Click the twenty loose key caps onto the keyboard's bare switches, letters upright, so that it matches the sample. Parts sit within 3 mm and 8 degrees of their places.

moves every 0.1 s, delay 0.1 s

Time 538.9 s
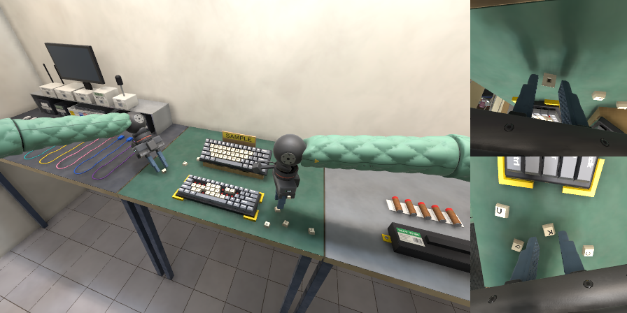C537 R537636365500600500496500600028e653561320 L423640415546581463563500578029e339559327

L496476502
L498487501
L500496499
hold
hold
L502496498501500500470
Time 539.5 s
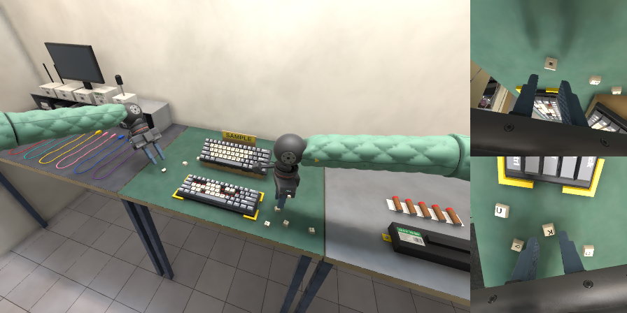C537 R537636365500600500496500600028e653561320 L421633416546581463563500578029e338557326

L502495498501500501500
L503494497501500502500
L504494496503500504500
L504494496507500508500
L504495496510500512500e503488503
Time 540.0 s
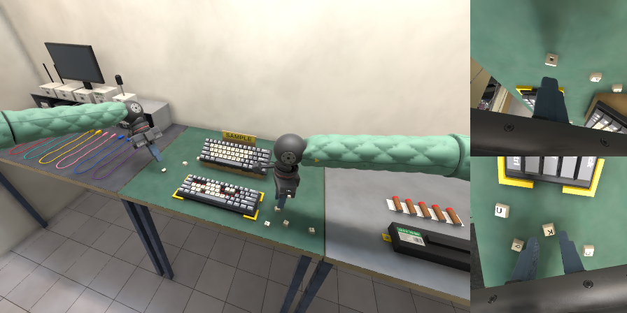C537 R537636365500600500496500600028e653561320 L422631415542584466563500578000e338556326

L504496497511500513500
L504496497511500514500
L504497497511499514500
L504498497511499514500
L503499497511500514500
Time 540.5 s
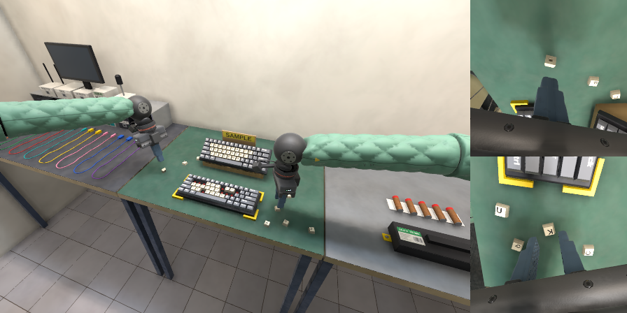C537 R536636365500600500496500600028e653561320 L424630414519597485562500578000e336549324

L502501497511500513500
L501501499509500510500
L500500499506500507500e507495508
hold
hold
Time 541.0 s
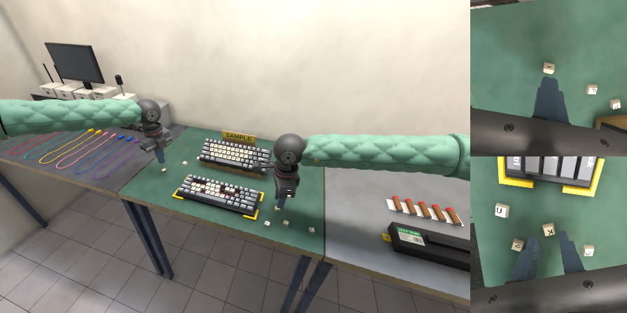C537 R536636365500600500496500600028e653561320 L424631413500600500562500578000e337546325

hold
hold
L501508499
L502517499
L501520499
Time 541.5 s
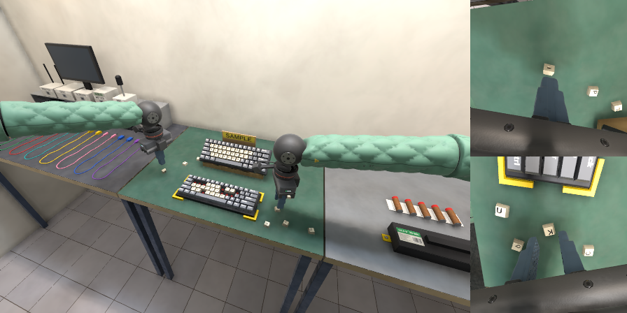C537 R536636365500600500496500600028e653561320 L425634413500600500562500578000e338547325

L500516499
L500510498
L501505498
L500501499
L499499501
